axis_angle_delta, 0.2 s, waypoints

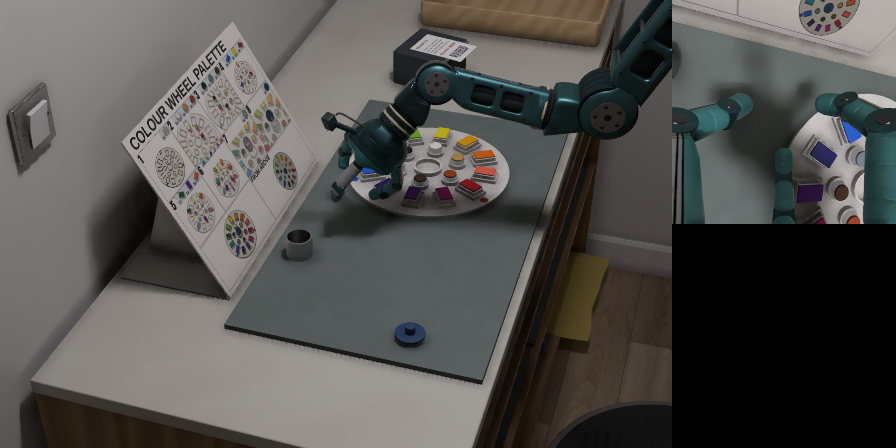R 620 101 74, 48 -18 -86, -32 -95 2, 66, tips 0 -41 152, 35 20 153, -36 21 152. Base. Camera 104 1583 1121, 28 -76 -58, -94 -33 -3

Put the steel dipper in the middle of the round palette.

position: 0.9 2.6 0.2; rotation: 0.81 0.12 -0.57 8.7; thumb: 0.0 0.0 0.0; index: 0.0 0.0 0.0; middle: 0.0 0.0 0.0
base: 0.1 0.0 0.0
